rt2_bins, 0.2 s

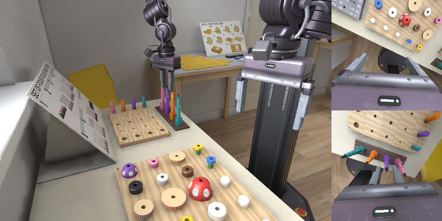R 266 -325 852, 1 0 -100, 4 -100 0, 31. L 420 143 928, 0 0 -100, 0 -100 0, 110. Camera 856 304 1133, -61 -67 -42, -73 69 -3

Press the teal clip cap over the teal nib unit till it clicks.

0 128 128 129 128 128 128 182 128 128 128 128 128 128 0
